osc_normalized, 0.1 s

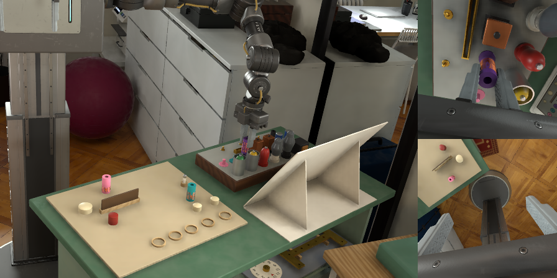R 383 -53 509, 0 0 -100, 0 -100 0, 110. L 308 622 107, 0 0 -100, 94 34 0, 23. Base. Camera 1734 -133 925, -82 36 -46, 34 93 12

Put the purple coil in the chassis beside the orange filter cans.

[0.000, 0.000, 0.000, 0.000, 0.000, 0.000, -1.00, 0.000, 0.001, -0.020, 0.000, 0.000, 0.000, 0.98, 0.000, 0.000, 0.000]
